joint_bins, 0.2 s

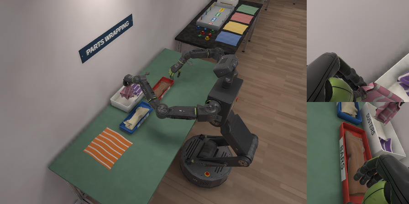R joints 88 55 -82 102 98 -59 -14, 494 -169 112, 1 0 -100, 51 86 1, 42, tips 15 18 124, 21 75 125, 4 75 125, -13 76 122, -28 78 109. L joints 87 30 -68 63 55 -54 26, 738 195 202, 33 -5 -94, -93 15 -34, 0, tips 14 -37 125, 22 -51 126, 4 -52 127, -12 -47 121, -28 -49 109. Torso joints 344. Base. Camera -154 1221 1407, 37 -58 -73, -85 -53 -1

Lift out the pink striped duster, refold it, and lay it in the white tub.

128 128 128 128 128 128 128 112 128 128 128 128 128 128 128 128 128 128 128 128 128 128 128 133 134 129 143 124 115 140 0 128 128 128 128 128 128 128 128 128 128 128 128 128 128 128 129 128 128 128
